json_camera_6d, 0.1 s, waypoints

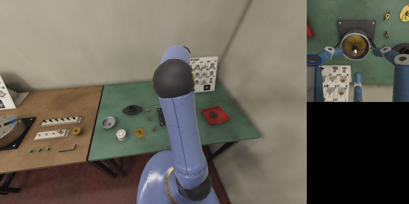R 131 -54 728, 0 65 76, -93 -28 24, 71, tips 0 -43 144, 38 22 145, -38 22 145. Base. Head -9 49. Camera 1616, 0 -66 -75
{"arm": {"position": [0.131, -0.054, 0.728], "rotation": [-0.371, 0.705, -0.604, -0.929, -0.282, 0.241], "gripper": 0.071, "thumb": [0.000, -0.043, 0.144], "index": [0.038, 0.022, 0.145], "middle": [-0.038, 0.022, 0.145]}, "base": [0.000, 0.000, 0.000], "head": [-0.149, 0.851]}

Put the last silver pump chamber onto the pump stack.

{"arm": {"position": [0.051, -0.053, 0.714], "rotation": [-0.370, 0.701, -0.610, -0.929, -0.281, 0.241], "gripper": 0.110, "thumb": [0.000, -0.063, 0.146], "index": [0.055, 0.032, 0.147], "middle": [-0.054, 0.031, 0.147]}, "base": [0.000, 0.000, -0.001], "head": [-0.141, 0.859]}
